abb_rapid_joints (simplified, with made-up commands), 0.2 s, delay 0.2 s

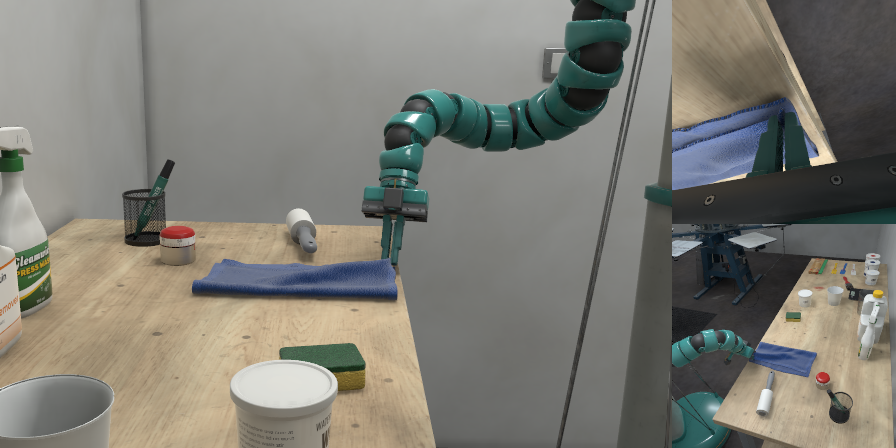R joints 34 0 27 31 75 -29 -36, 471 -333 31, 39 25 -88, -54 84 0, 5. Torso joints 871. Camera 1383 473 395, -67 -70 -24, -72 69 2
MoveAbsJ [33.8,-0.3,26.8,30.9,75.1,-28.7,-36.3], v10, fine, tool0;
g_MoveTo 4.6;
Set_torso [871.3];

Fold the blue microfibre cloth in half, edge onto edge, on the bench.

MoveAbsJ [34.1,-0.8,27.0,31.2,74.2,-28.1,-34.6], v10, fine, tool0;
g_MoveTo 0.0;
